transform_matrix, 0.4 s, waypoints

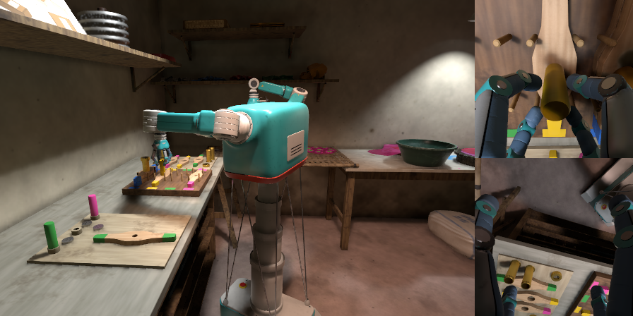R 339 -470 311, 0 0 -100, 0 100 0, 126, tips 0 -73 123, 72 0 123, 0 72 123, -72 0 123. L 560 127 121, 1 0 -100, 30 95 0, 37, tips 0 26 123, 25 0 122, 0 -25 122, -25 0 122. Base. Camera -520 1079 499, 52 -82 -25, -84 -54 -1
right matrix: -1.000 -0.001 -0.002 0.339 -0.001 1.000 0.000 -0.470 0.002 0.000 -1.000 0.311; gripper: 0.126; thumb: 0.000 -0.073 0.123; index: 0.072 0.000 0.123; middle: 0.000 0.072 0.123; ring: -0.072 0.000 0.123
left matrix: -0.953 0.302 0.008 0.560 0.302 0.953 0.002 0.127 -0.007 0.004 -1.000 0.121; gripper: 0.037; thumb: 0.000 0.026 0.123; index: 0.025 0.000 0.122; middle: 0.000 -0.025 0.122; ring: -0.025 0.000 0.122
base: 0.000 0.000 0.000

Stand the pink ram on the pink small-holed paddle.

right matrix: -1.000 -0.001 -0.003 0.340 -0.001 1.000 0.000 -0.470 0.003 0.000 -1.000 0.311
left matrix: -0.952 0.307 -0.003 0.560 0.307 0.952 -0.001 0.128 0.002 -0.002 -1.000 0.128; gripper: 0.042; thumb: 0.000 0.028 0.123; index: 0.027 0.000 0.123; middle: 0.000 -0.026 0.122; ring: -0.028 0.000 0.123
